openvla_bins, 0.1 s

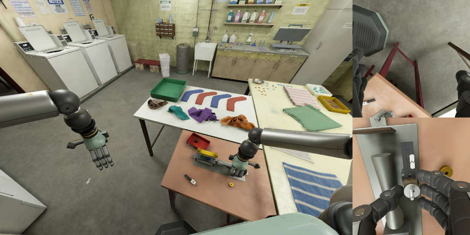R 353 326 727, -2 76 65, -33 60 -72, 21, tips 0 -19 145, 23 15 146, 0 19 147, -23 16 146. L -351 170 584, 0 72 69, -41 -63 66, 126, tips 0 76 145, 23 -74 147, 0 -74 147, -23 -74 147. Base. Camera 1657, 0 -73 -69

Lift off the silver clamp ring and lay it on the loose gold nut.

128 126 126 128 128 128 11 128 128 128 128 128 128 128 127 128 128 128 128 128 128 128 128 128 128 255 128 128 128 128 128 128 128 128 128 128 128 128 128 128 128
